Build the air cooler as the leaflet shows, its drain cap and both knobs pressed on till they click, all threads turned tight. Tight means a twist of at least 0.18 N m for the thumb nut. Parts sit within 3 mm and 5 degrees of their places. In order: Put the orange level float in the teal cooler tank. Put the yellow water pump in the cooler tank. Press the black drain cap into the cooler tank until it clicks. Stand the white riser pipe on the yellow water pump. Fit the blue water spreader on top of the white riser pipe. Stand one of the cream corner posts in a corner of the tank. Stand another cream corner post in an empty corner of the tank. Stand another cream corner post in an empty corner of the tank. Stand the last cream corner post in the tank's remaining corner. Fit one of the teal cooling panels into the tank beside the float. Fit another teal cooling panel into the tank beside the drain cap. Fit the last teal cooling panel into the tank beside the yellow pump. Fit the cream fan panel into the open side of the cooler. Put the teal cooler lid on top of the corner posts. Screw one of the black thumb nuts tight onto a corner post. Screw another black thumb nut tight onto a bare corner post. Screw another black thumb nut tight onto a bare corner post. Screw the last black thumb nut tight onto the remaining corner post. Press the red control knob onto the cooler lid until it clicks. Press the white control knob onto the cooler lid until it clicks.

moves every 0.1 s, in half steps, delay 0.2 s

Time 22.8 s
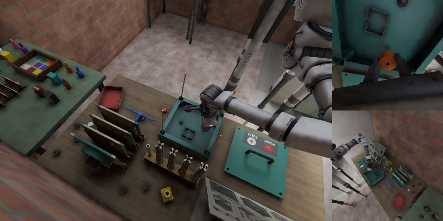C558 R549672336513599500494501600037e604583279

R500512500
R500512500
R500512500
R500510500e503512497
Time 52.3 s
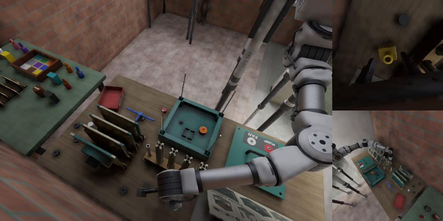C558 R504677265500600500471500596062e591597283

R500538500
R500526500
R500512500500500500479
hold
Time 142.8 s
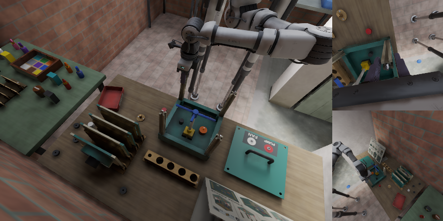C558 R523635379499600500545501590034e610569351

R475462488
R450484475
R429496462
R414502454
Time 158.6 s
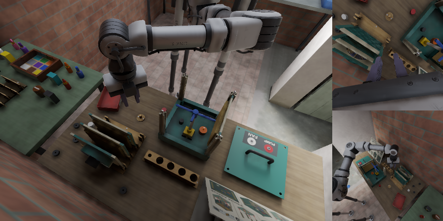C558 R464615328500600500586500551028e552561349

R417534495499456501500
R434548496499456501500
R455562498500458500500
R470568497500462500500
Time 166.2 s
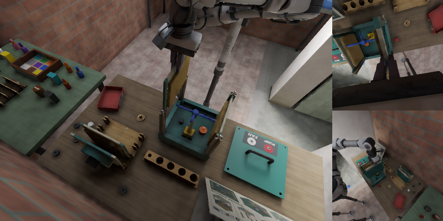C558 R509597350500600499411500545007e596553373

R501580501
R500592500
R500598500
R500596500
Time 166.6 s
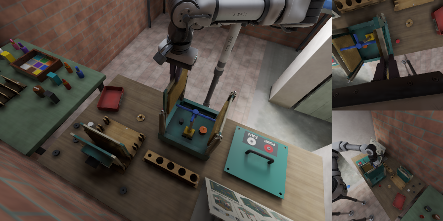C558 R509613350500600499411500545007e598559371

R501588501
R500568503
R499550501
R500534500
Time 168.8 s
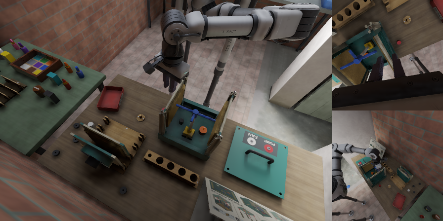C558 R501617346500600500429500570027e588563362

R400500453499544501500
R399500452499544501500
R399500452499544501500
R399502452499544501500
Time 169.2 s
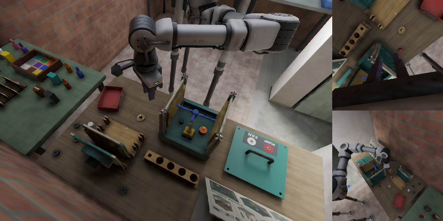C558 R481617336500600500455500589028e568566351

R400502453499544501500
R400502453499544501500
R403504453499544501500
R407510455500544500500
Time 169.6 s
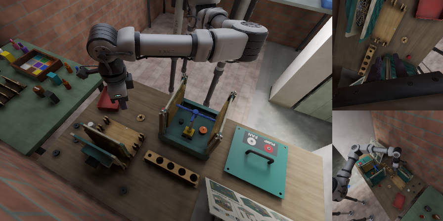C558 R460617326500600500485500599028e546569346

R421526461499546501500
R436542469499544501500
R457558477499542501500
R471566486499540501500
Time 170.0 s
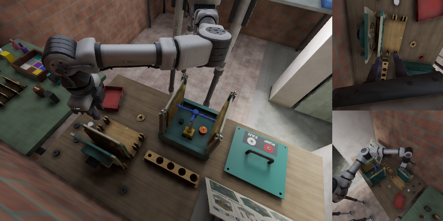C558 R442620318500600500518500598028e527573345

R485562492499532501500
R496548496499520501500
R501526499500510500500
hold
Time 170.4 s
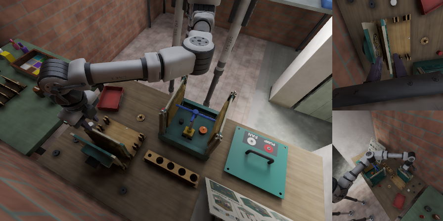C558 R437633315499600500542501591028e523580345

hold
R500500500
R500502500
R500516500
R500534500
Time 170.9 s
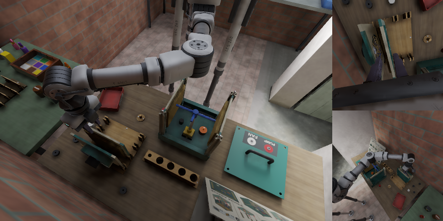C558 R437635315500600500545500589028e523581345

R500550500
R500556500
R500550500
R500540500
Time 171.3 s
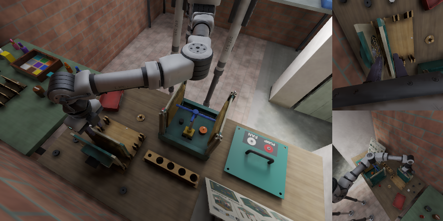C558 R437643315500600500545500589028e523585344

R500522500
R500510500499500501472
hold
R500500500500500500500
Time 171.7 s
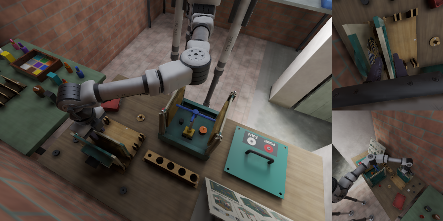C558 R437650315499600499545501589028e523588344

hold
hold
hold
hold
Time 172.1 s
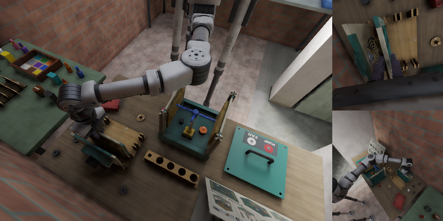C558 R437650315499600499545501589007e523588344

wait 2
R500480500
R500458500
R500426500
R500406500
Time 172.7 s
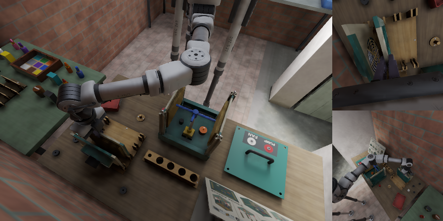C558 R437648315499600500545501589007e523586344

R501390499
R500386500
R500384500
R503386500500496500500
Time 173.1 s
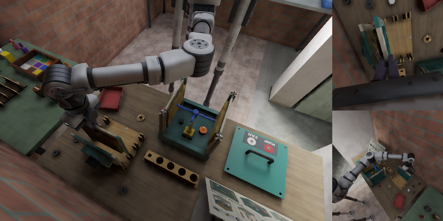C558 R437628315499600499545501590007e523576346

R516388499500488500500
R531394499500476500500
R552406498499458499500
R571422500499444499500
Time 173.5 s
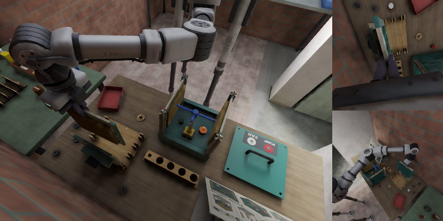C558 R439604315499600500539501592007e522564349

R582442498500436500500
R585460498500434500500
R586468500500432500500
R586470500500432500500
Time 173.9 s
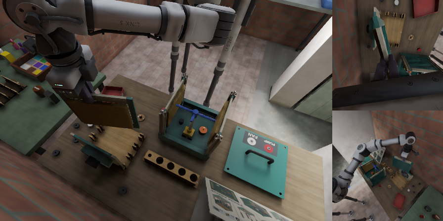C558 R454590315499600499499501600007e537556350

R586468500501432499500e576482515
R586468500501432499500e571480519
R586468500501432499500
R585468498500432500500
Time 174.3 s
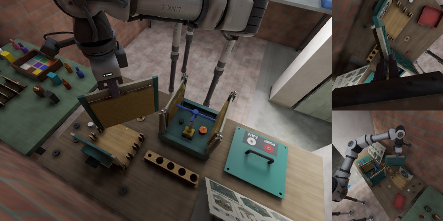C558 R474583315499600499446500584007e553551353

R585468498499432499500
R586470500499432499500
R586468500500432500500e560494524
R586468500500432500500e557500524
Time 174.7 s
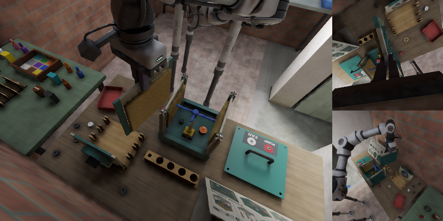C558 R490577315500600499416500554007e567545360

R585472498501432499500
R582474498501432499500
R575482499500432500500e545492529
R568494500500432500500e544510519
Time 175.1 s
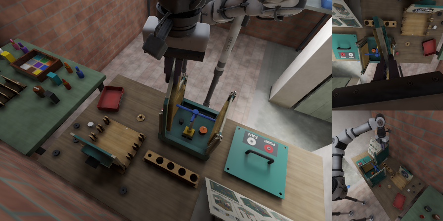C558 R508571315500600499400500507007e578543367

R558510498501432499500
R548522499501432499500
R537536502500432500500e535520511
R528550501500432500500e534530504
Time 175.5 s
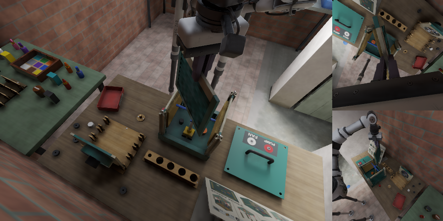C558 R521571315500600499409499459007e587544372

R517562498500436500500e527522505
R510566499501440499500
R504554502501454499500
R501540501500468500500e511520498
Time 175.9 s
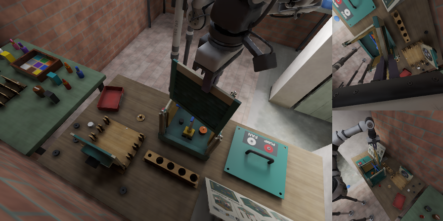C558 R527582315500600499438499422007e593549374

R499520501500484500500e507520493
hold
hold
R500498500
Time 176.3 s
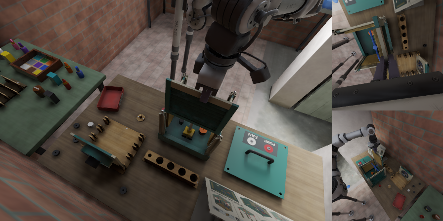C558 R527590315500600499455499411007e594551373

hold
R500504500
R500506500
R500510500
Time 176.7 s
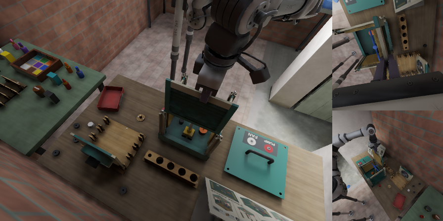C558 R527590315500600499455500411007e594552373

R500510500
R500510500
R500510500
R500510500
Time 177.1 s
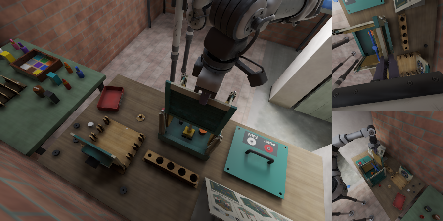C558 R527592315500600499455500411007e595553373

R500510500
R500510500
R500510500
R501506501
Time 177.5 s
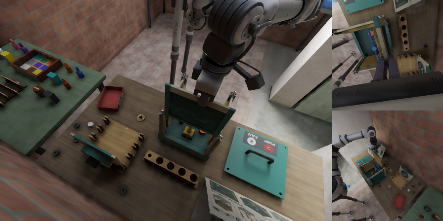C558 R527595315500600499455500411007e595553372

R501502501
hold
hold
R500516500
R500536500
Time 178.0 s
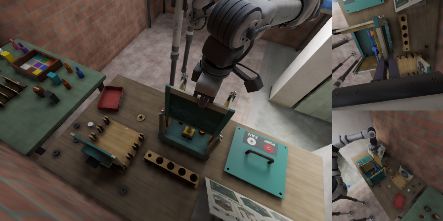C558 R527596315500600499455500411007e595554373

R500562500
R500580500
R500594500
R500598500
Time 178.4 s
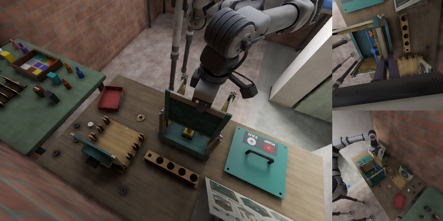C558 R527608315500600499455500411007e597559372

R499596501
R499588501
R499570501
R500550500e506530495
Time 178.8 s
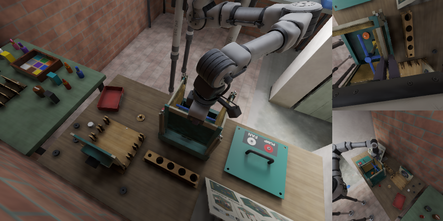C558 R527626315500600499455500411007e599567370

R500532500
R501524501500498500513
R500514500
hold
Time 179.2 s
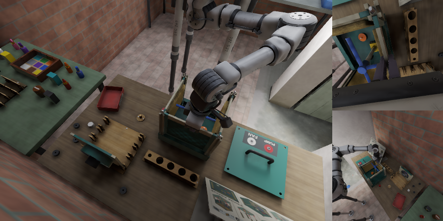C558 R527636315500600499455500411007e600572368

R500502500
hold
hold
hold
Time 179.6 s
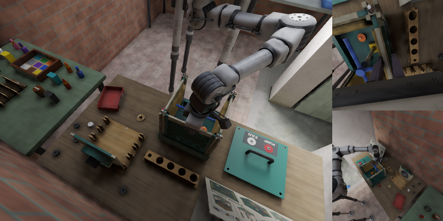C558 R527637315500600499456499410020e600572368

hold
R500480500
R500458500
R496444498
R489444500500500500508
R466462496
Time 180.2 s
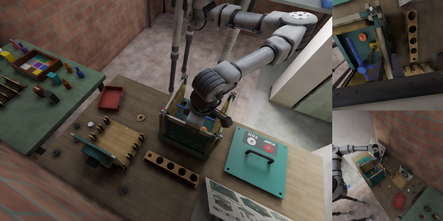C558 R527632315500600499456499410020e600569369

R441484489
R413500485
R395504483
R386504482
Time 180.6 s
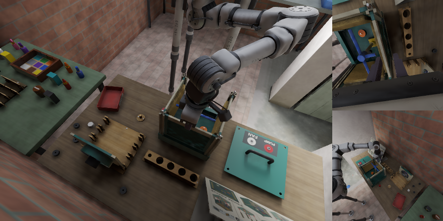C558 R515625313500600499456500410028e591566363

R385504484
R383504482
R383506482e400516459
R385506481
